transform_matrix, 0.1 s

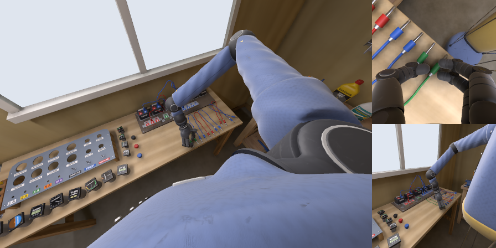R 469 -232 8, -31 -21 -93, -67 74 6, 16, tips 0 -20 158, 15 18 160, -15 18 159. Base. Head -24 57. Camera 121 -34 864, 50 -22 -84, -40 -92 0
matrix: -0.677 -0.667 -0.310 0.469 -0.636 0.743 -0.210 -0.232 0.370 0.055 -0.927 0.008; gripper: 0.016; thumb: 0.000 -0.020 0.158; index: 0.015 0.018 0.160; middle: -0.015 0.018 0.159
base: 0.000 0.000 0.000
head: -0.411 0.988

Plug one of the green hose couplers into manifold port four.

matrix: -0.678 -0.666 -0.310 0.470 -0.634 0.744 -0.210 -0.232 0.371 0.054 -0.927 0.009; gripper: 0.017; thumb: 0.000 -0.021 0.159; index: 0.015 0.020 0.160; middle: -0.015 0.019 0.160
head: -0.409 0.987
